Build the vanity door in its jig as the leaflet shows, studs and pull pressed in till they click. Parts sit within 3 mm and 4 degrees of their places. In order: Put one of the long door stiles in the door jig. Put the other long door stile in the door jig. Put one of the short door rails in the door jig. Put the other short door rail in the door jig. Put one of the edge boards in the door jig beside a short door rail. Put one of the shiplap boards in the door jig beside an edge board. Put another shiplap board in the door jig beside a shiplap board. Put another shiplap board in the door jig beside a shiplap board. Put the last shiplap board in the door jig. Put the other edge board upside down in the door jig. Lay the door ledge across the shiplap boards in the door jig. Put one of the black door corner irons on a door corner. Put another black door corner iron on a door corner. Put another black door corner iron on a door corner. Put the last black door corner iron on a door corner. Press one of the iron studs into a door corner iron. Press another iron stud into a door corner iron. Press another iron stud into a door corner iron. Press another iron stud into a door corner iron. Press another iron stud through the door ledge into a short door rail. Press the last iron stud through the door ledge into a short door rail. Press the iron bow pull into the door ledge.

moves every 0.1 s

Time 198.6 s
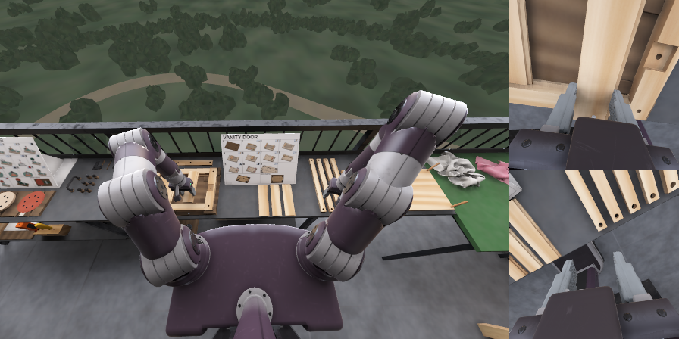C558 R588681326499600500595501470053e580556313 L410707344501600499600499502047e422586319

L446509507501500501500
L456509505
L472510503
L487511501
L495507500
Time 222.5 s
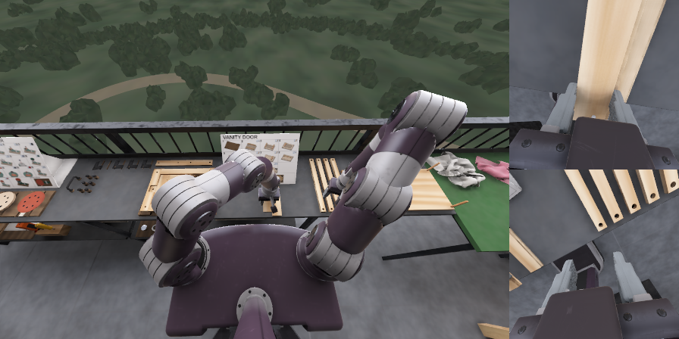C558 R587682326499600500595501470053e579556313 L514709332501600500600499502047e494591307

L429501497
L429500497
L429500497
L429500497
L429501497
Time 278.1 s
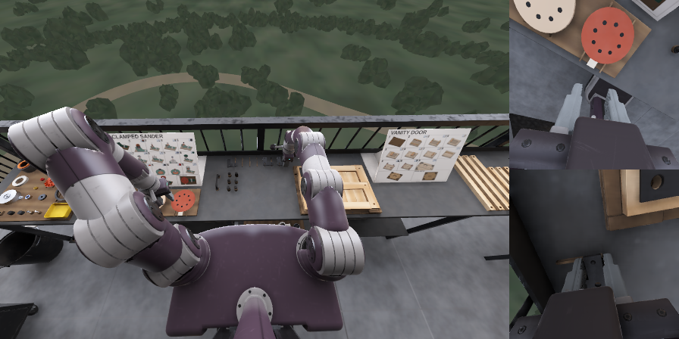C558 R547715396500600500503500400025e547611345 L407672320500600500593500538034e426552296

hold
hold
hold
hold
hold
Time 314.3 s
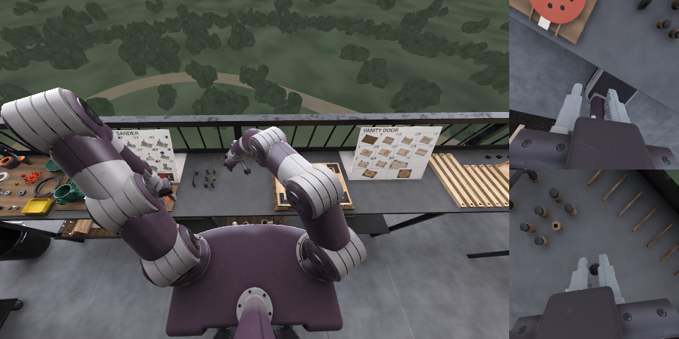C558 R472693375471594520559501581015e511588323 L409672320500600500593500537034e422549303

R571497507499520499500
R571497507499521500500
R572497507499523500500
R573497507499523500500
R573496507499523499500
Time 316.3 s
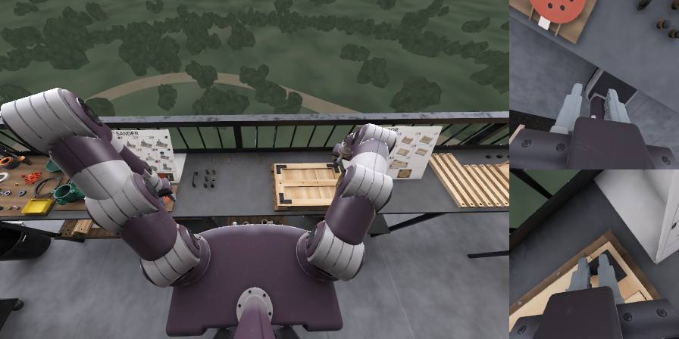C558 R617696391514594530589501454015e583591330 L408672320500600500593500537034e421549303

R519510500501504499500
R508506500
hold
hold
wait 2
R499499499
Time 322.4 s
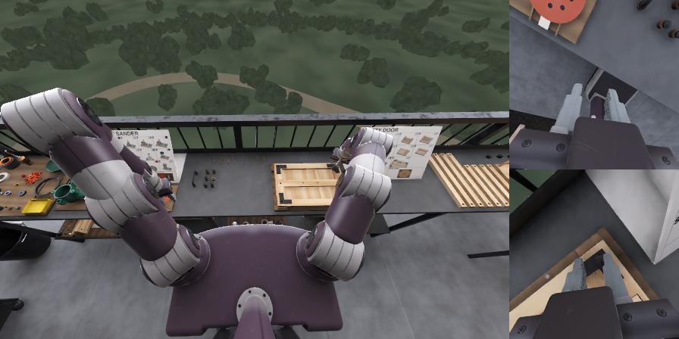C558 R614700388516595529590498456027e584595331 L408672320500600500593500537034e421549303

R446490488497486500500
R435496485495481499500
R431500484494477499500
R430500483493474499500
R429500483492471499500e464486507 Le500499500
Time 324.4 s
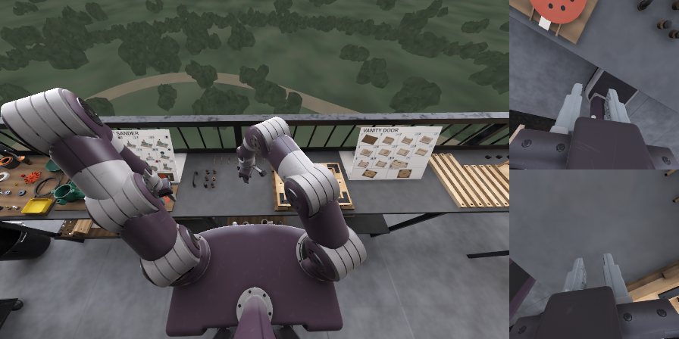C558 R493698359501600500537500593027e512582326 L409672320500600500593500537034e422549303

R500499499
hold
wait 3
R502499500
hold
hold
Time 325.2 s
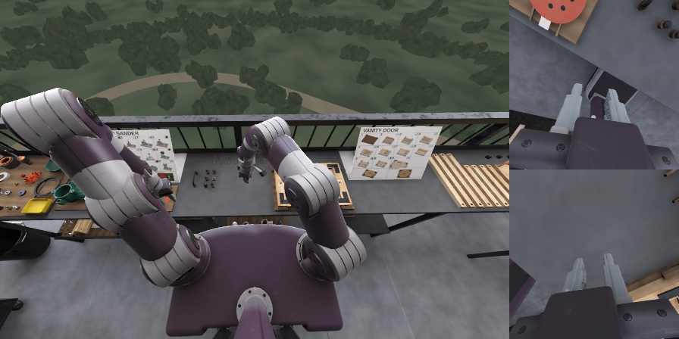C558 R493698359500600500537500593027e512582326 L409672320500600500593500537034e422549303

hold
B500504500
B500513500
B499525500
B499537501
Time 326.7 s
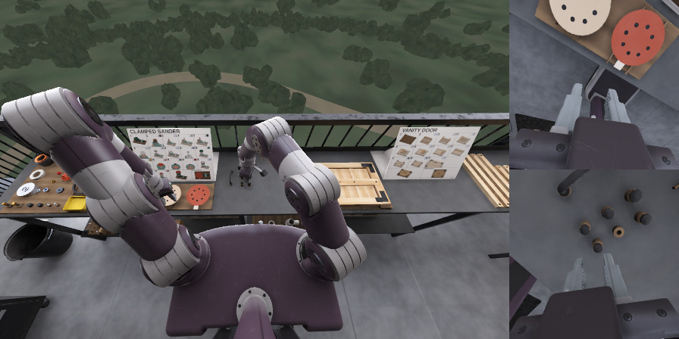C558 R494698359501600500537500593027e514582326 L410673320500600500593500537034e424549303

R503500499 B500500500
R501504500
R498510501
R499516502
R502521503500499501500
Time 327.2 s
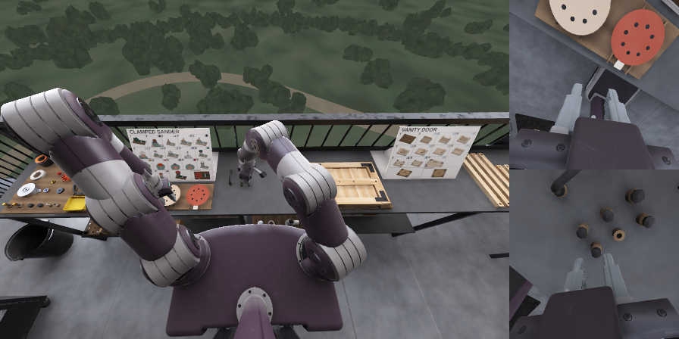C558 R493704360500600499537500593027e512586328 L409673320500600500593500537034e423549303

R504519502
R503515501
R501512500
R500509499
R500505499
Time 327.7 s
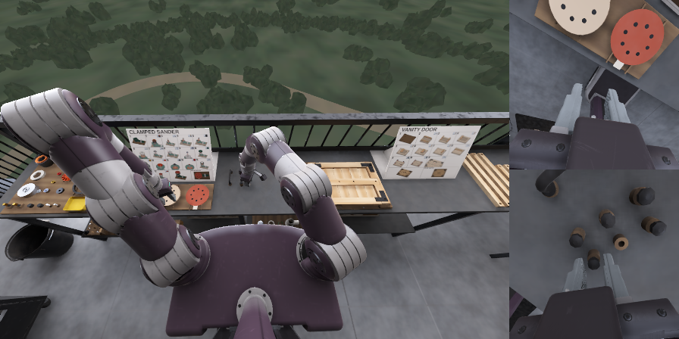C558 R493712361500600499536501593027e511594330 L409672320500600500593500537034e422549303

R501501499
hold
hold
hold
R501499499501500500473
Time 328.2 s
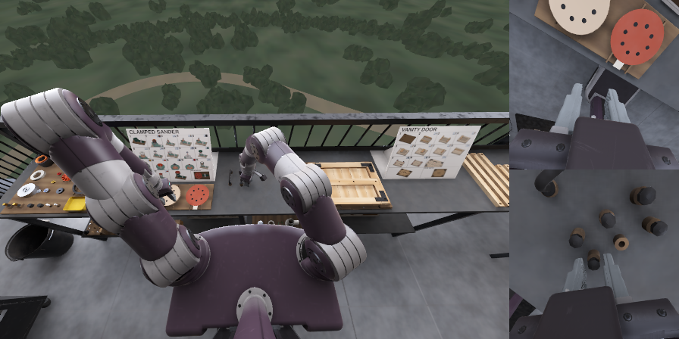C558 R493712361500600500536501593024e511594330 L409672320500600500593500537034e422549303

hold
hold
hold
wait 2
R501492499
R501482499
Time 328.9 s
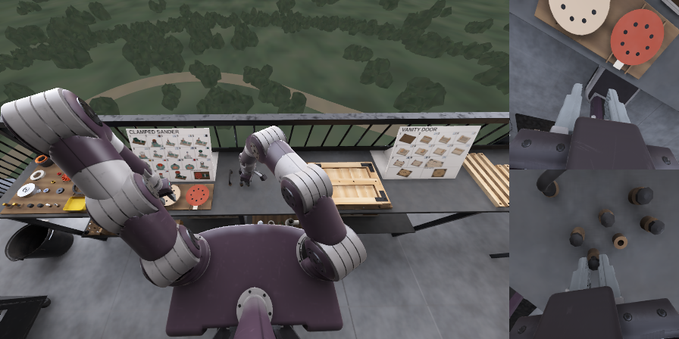C558 R493709361500600500536500593015e511593329 L409672320500600500593500537034e422549303

R503471499
R508465497499502500500
R528471492499510500500
R550482486499519500500
R562492483499526500500
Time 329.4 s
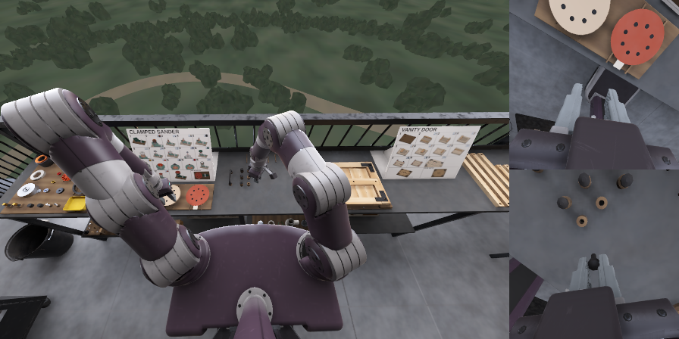C558 R508696357499600500554501584015e520578327 L409672320500600500593500537034e422549303

R564498482500531500500
R564501481500535499500
R565501481499539499500
R564500482499540499500
R564501481499540499500
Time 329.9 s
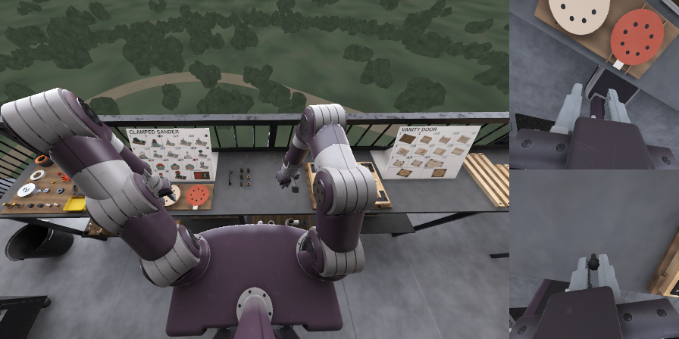C558 R542697347499600500595501530015e542572328 L409672320500600500593500537034e422549303

R565501480499540499500
R565501481500538499500
R566501480500536499500
R565501481500533499500
R557501483500526500500
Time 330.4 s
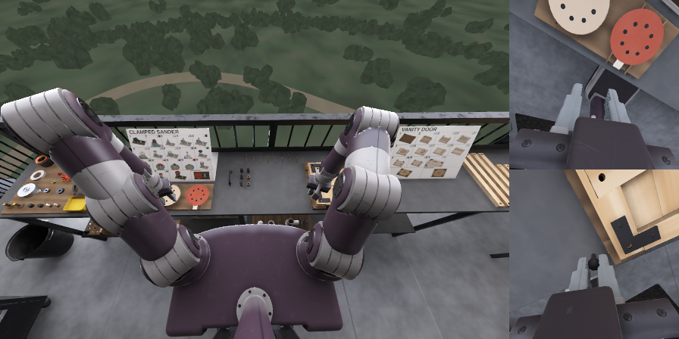C558 R576697338499600500594501466015e568572324 L409672320500600500593500537034e421549303

R549502485500520499500
R532505490499512499500
R517508494
R507505497500501499500
hold
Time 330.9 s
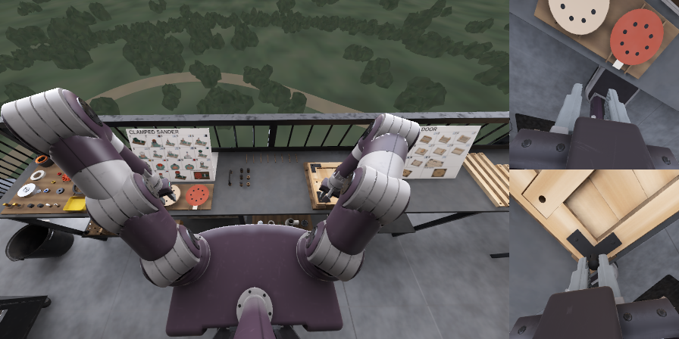C558 R587700335499600500588500452015e580574321 L409672320500600500593500537034e421549303

hold
hold
R498501497499501499500
R496503496499501498500
R496505498500500498500
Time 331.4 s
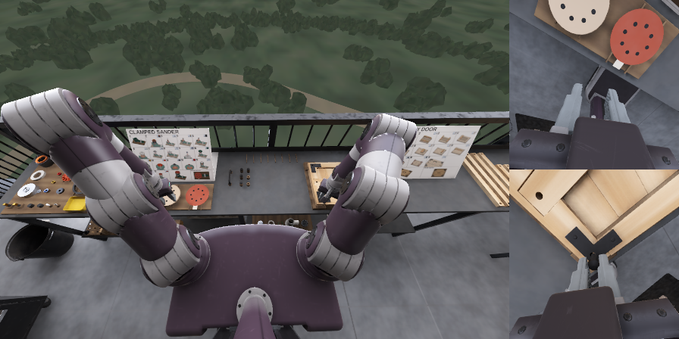C558 R586701334502600499587498452015e579575321 L409672320500600500593500537034e421549303

R497505499
R498503499
R499501499
hold
R500500499
R500504499
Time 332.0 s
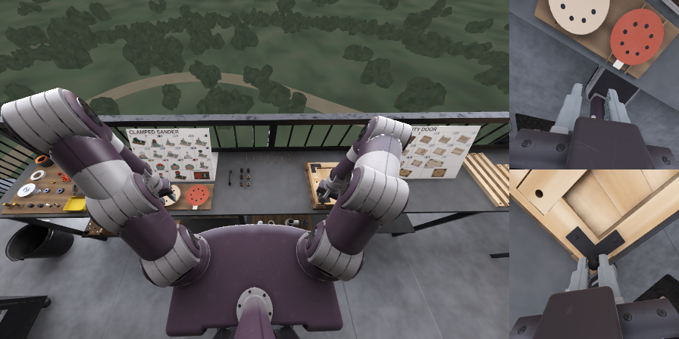C558 R586702334502600499588498452015e578577321 L409672320500600500593500537034e421549303

R500508499
R500507499
R500503498
hold
hold
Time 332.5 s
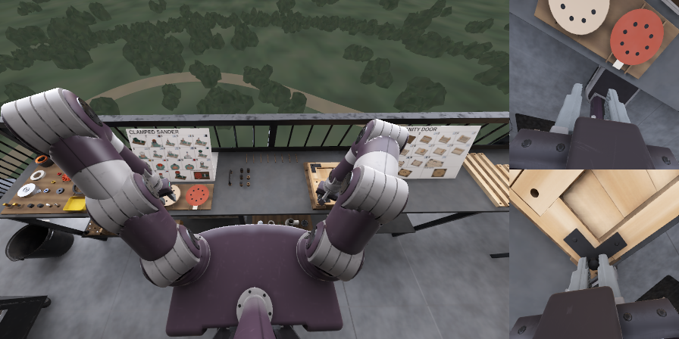C558 R586705334502600499588498452015e578579322 L409672320500600500593500537034e421549303

R500504499
R500508499
R500506499
hold
hold
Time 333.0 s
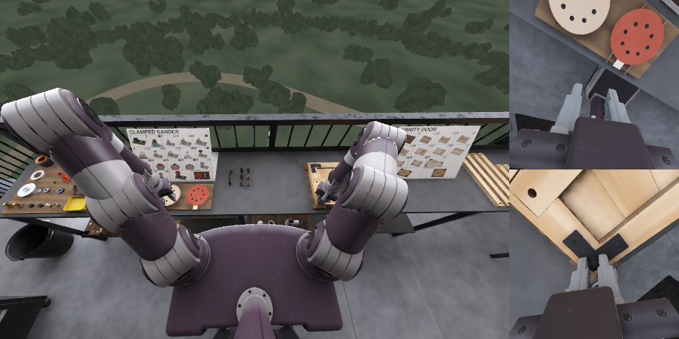C558 R586707334502600499588498452015e578581322 L409672320500600500593500537034e422549304

hold
R500505499
R500507499
R500509499
R500511499
R500511499
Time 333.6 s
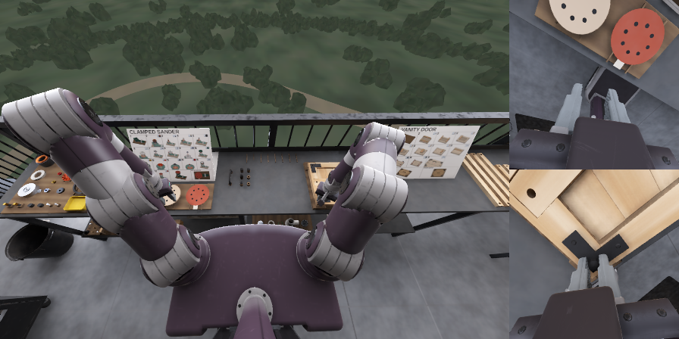C558 R586708335502600500588498452016e579582323 L409673321500600500593500537034e422549304

R500510499
R500506499
R500502499
R500498499
R500494499
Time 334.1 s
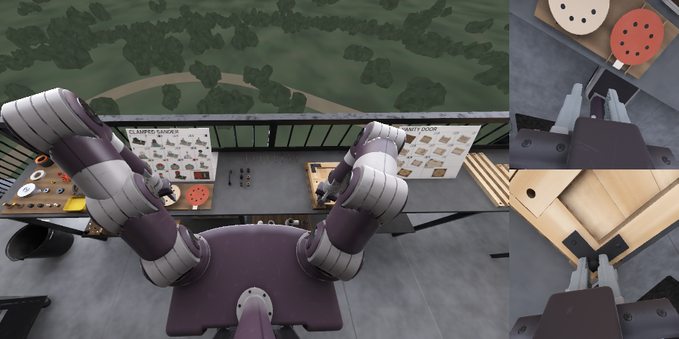C558 R586707334502600499588498452015e578581322 L409672320500600500593500537034e421549303

hold
hold
R500496499
hold
hold
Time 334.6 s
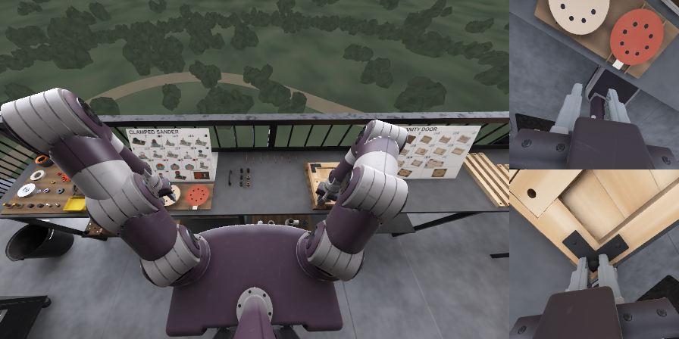C558 R586707333502600499588498452015e578580322 L409672320500600500593500537034e421549303

R499499499
R500502499
hold
R500499499500500500512
hold
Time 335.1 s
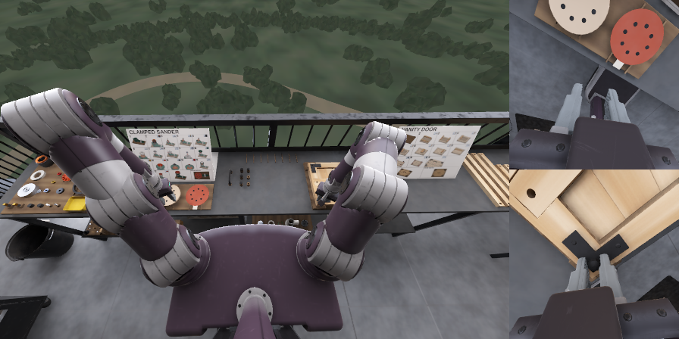C558 R586707334502600499588498452028e578581322 L409672320500600500593500537034e421549303

hold
hold
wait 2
R500492499
R498484500
R486479503500498500500
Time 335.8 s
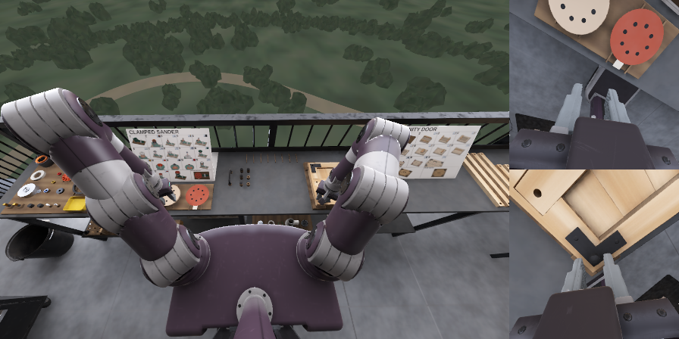C558 R585703334502600499588498452027e578578322 L409672320500600500593500537034e421549303

R472479507501495500500
R455486512502492499500
R442494516502488499500
R436499516503485500500
R434500516504483501500
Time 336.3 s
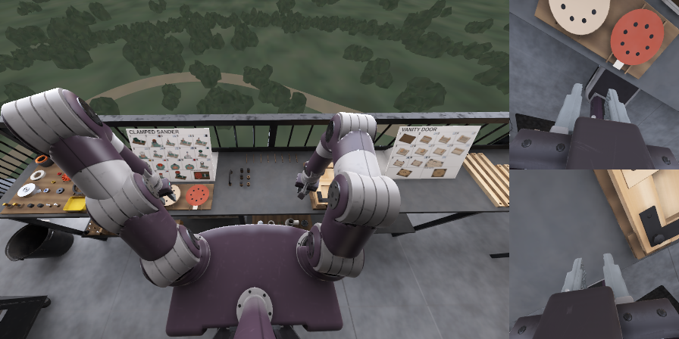C558 R558698342504600504596497471027e556573322 L409672320500600500593500537034e422549303

R435500516504481501500
R435500516504480501500
R434500516504480502500
R434501516504480502500
R434501516504480502500e458504508 Le500499500
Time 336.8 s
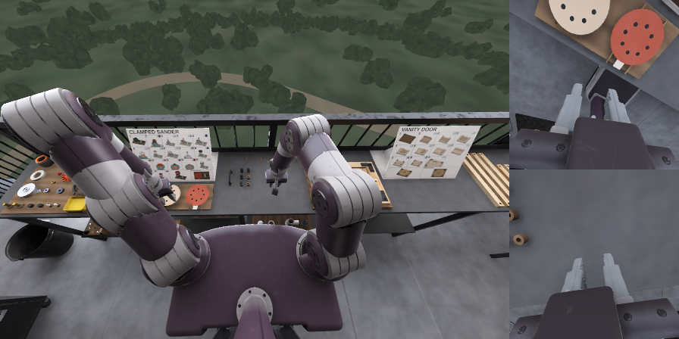C558 R523698352501599512600498507027e532575321 L409672320500600500593500537034e422549303

R434500516503480502500e460505507
R435500516503482502500e464508502
R436500515503484502500e465511499
R442499513503487502500e470512499
R452499511502490503500
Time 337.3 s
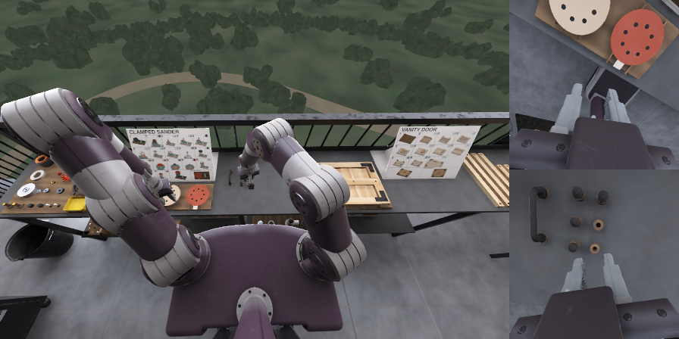C558 R491698361496599516594498535027e513580322 L409672320500600500593500537034e422549303

R466499508501493502500
R479499505501496501500
R490499502
hold
R500500499500500501500
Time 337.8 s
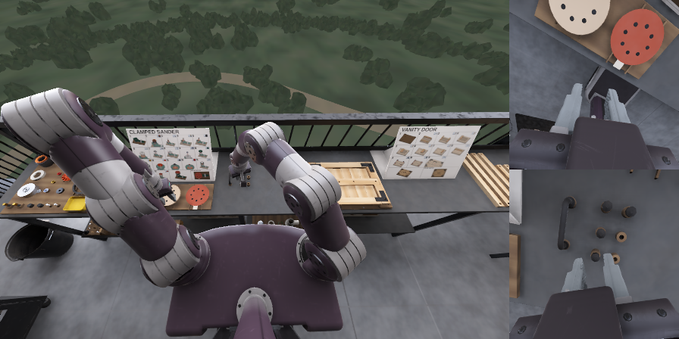C558 R482697363494598516592499540027e508582322 L409672320500600500593500537034e422549303

hold
hold
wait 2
R502499499
hold
R502499499
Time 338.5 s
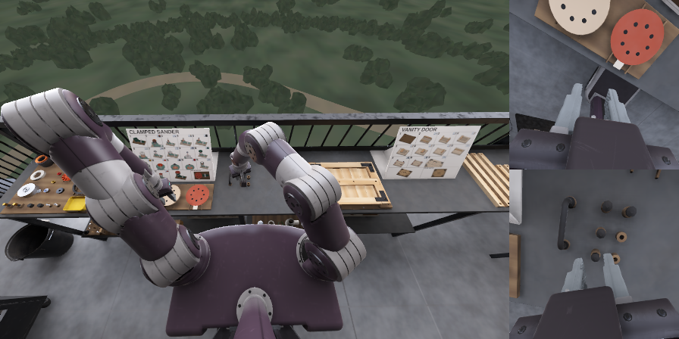C558 R482698363493598516592500540027e508583322 L409672320500600500593500537034e422549303

hold
hold
hold
R500504499
R500511499
R501517499500501500500
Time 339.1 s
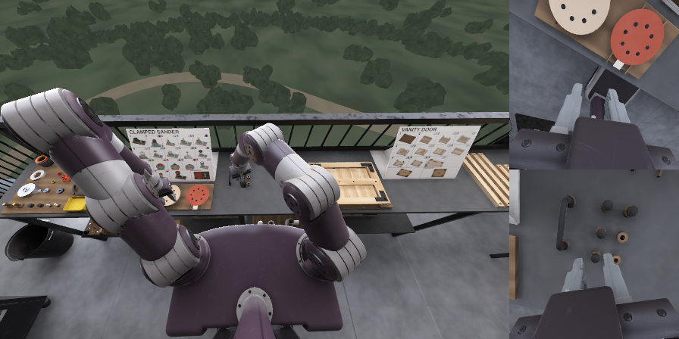C558 R482700363493599516592500540027e508585323 L409672320500600500593500537034e422549303

R500520500
R500519500500501501500
R501515499
R501511499
R501509499
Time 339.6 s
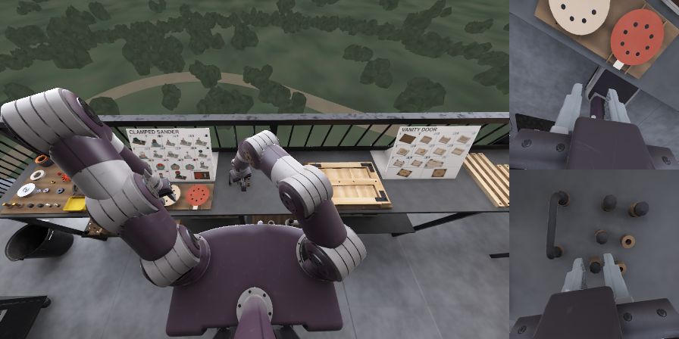C558 R482710363493599516592500539027e506593324 L409672320500600500593500537034e422549303

R501505499
hold
hold
R501499499500500500473
hold
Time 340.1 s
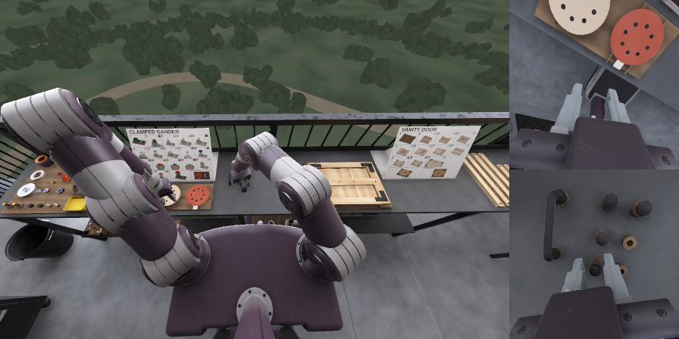C558 R482711363493599516592500539016e506594325 L409672320500600500593500537034e422549303

hold
hold
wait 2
R500491499
R501481499
R504469499
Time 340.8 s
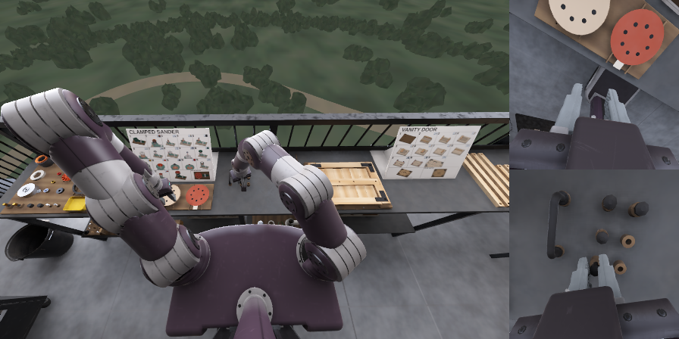C558 R482708363493598516592500539015e507591324 L409673320500600500593500537034e422549303

R510462498500501500500
R531469495500504499500
R554481492500508499500
R566491491500511499500
R570495491499513499500
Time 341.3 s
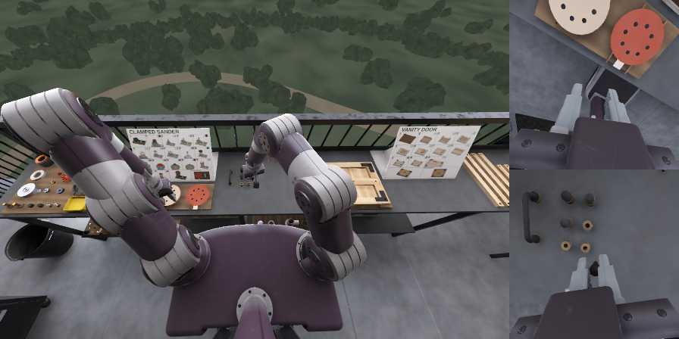C558 R502694360495598517596500529015e519575322 L409672320500600500593500537034e422549303

R571496491499515499500
R571496491500516499500
R571496490500516499500
R571496490499517499500
R571496491499518499500
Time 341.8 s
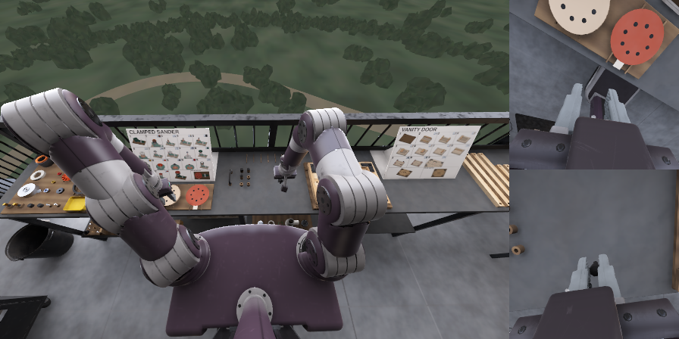C558 R539693355499598518600501500015e542570322 L409672320500600500593500537034e422549303

R572496492500519499500
R570495492500519499500
R571495491499519499500
R572495491499518498500
R573495491499517498500
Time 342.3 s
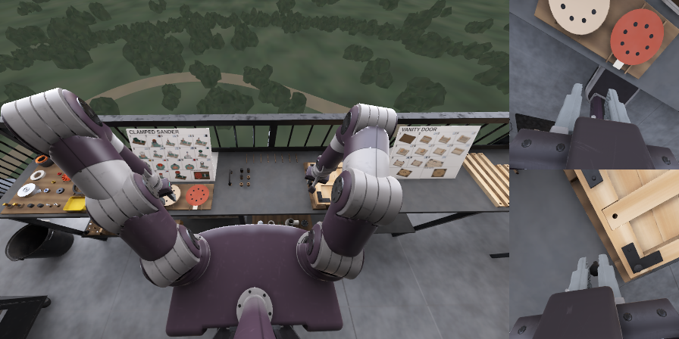C558 R576691351506599516594500467015e566568321 L409672320500600500593500537034e421549303

R572494491500516499500
R572495491500515499500e547498496 Le500500500
R573495491499514499500e543503489
R574496490499513499500e539507482
R573498489500511499500e536512481
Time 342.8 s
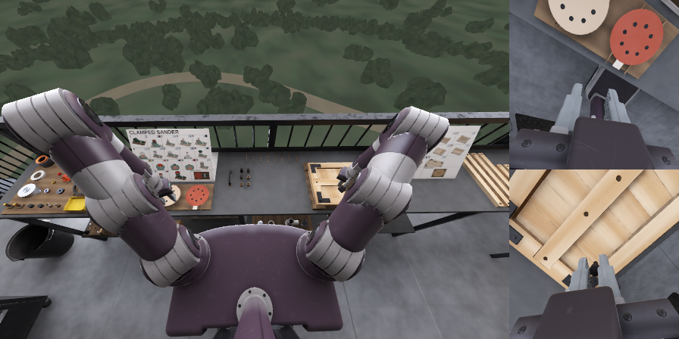C558 R612690346510599513582499443015e589569317 L409673320500600500593500537034e421549303

R571502488500511498500e534517483
R570505489500512499500e533523485
R569507489500514499500e531527487
R568509489501516499500e530532487
R566510489502517500500
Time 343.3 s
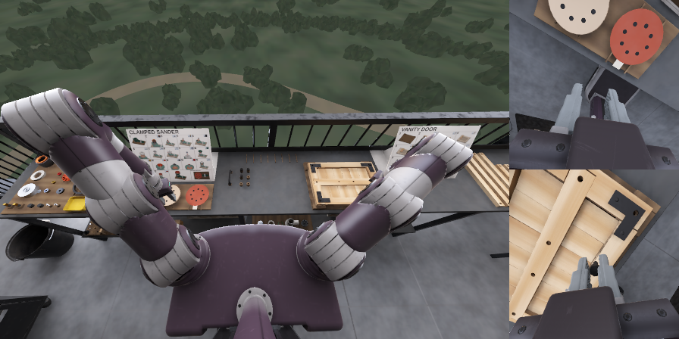C558 R650693341513599510566499425015e607582309 L408672320500600500593500537034e421549303

R560510490501515500500
R550509492501511499500
R532509495501506498500
R517510497
R506506498500501499500
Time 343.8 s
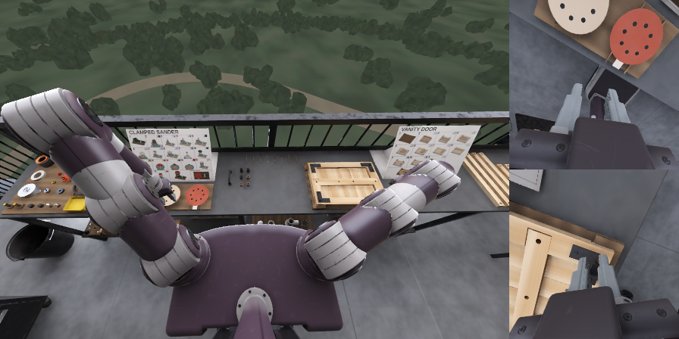C558 R672699338514599509552501415015e616600305 L408672320500600500593500537034e421549303

hold
R500499499
hold
hold
hold
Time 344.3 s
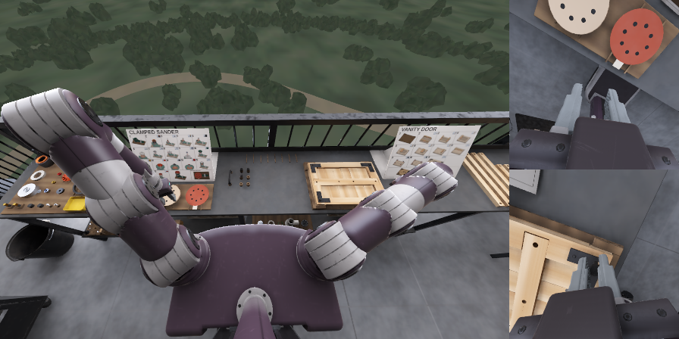C558 R673700338514599509552500415015e616601305 L408672320500600500593500537034e421549303

hold
R498498499
R497498499
hold
hold
hold
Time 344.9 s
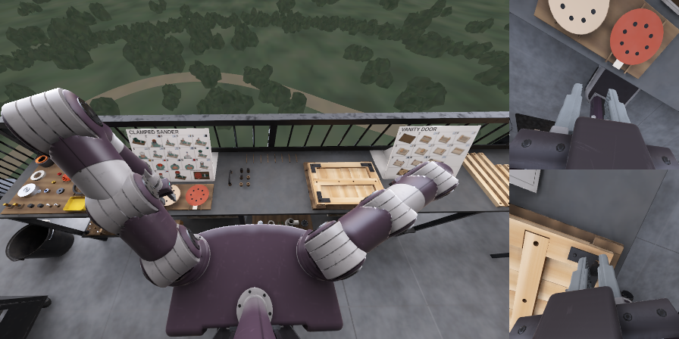C558 R672699338515599509552500415015e616601305 L408672320500600500593500537034e421549303

R498503498
R497508496500500499500
R497511497
R499510498
R499506498
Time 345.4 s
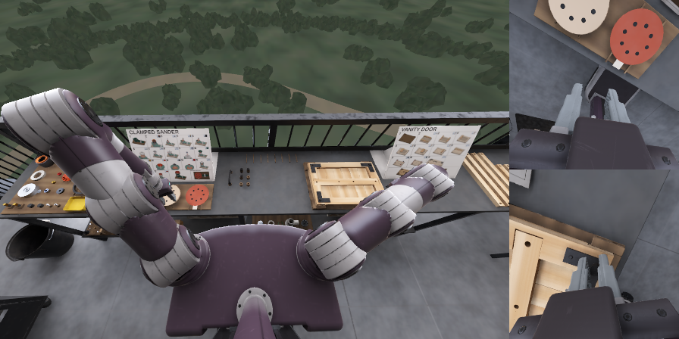C558 R672704337515598509552500415015e616603305 L408672320500600500593500537034e421549303

R498502498
hold
R498500499
R499504499
R499507499
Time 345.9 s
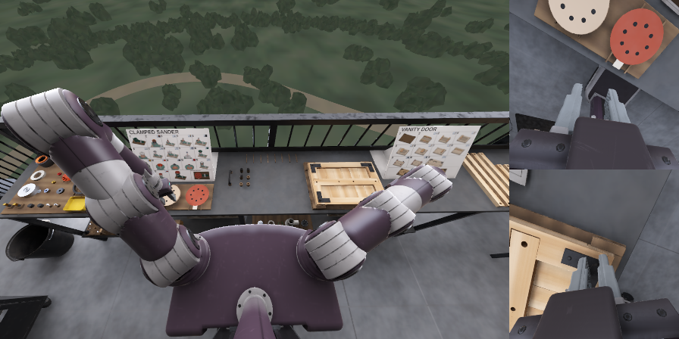C558 R671707337515598509552500415015e616605305 L408672320500600500593500537034e421549303

R499505499
hold
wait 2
R499504499
R499506499
R499509499
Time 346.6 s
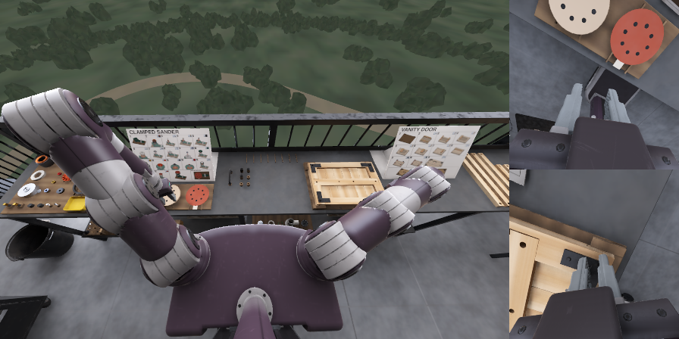C558 R672707338516598509552500415015e617606305 L409673320500600500593500537034e422549304

R499511499
hold
hold
R499505499
R499501499
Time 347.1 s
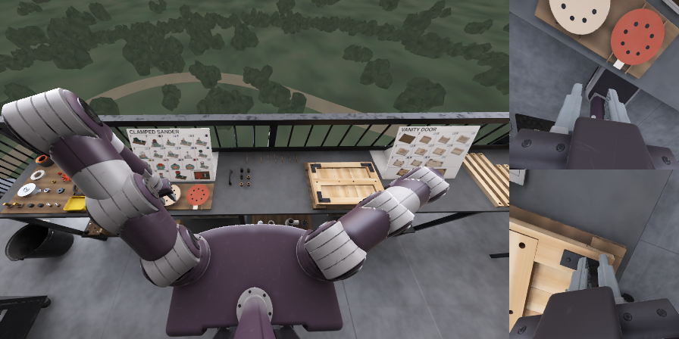C558 R672707338516598509552500414015e617607305 L409673320500600500593500537034e422549304

R499497499
R499493499
R499492499
hold
hold
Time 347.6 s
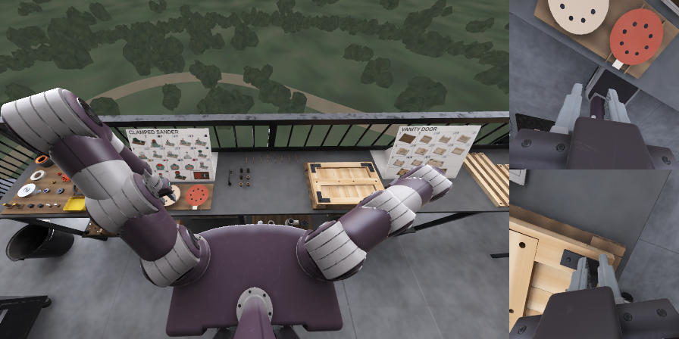C558 R671706337516598508552499415015e616605305 L408672320500600500593500537034e421549303

hold
R499498499
R499500499
R499500499
R499499499500500500512
hold
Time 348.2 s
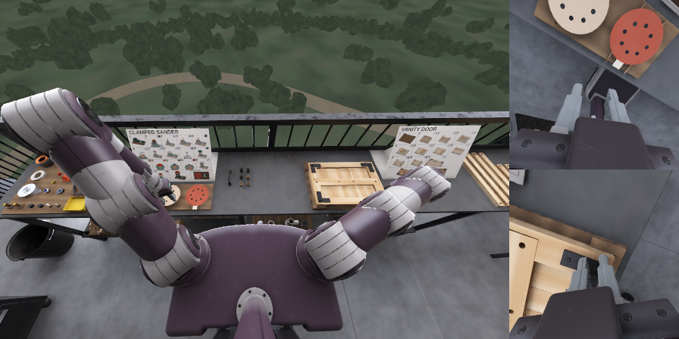C558 R671707337515598509552500414017e616606305 L408672320500600500593500537034e421549303

hold
hold
hold
hold
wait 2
R499491499
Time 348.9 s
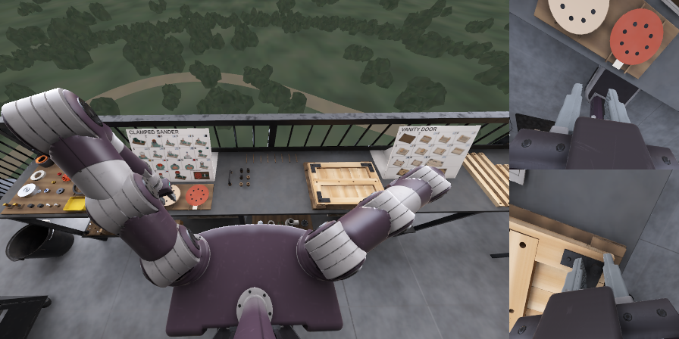C558 R671707337515598509552500415027e616606305 L408672320500600500593500537034e421549303

R497483500
R484479503500498500500
R469480507500496500500
R453487511500494500500
R440495515500491501500
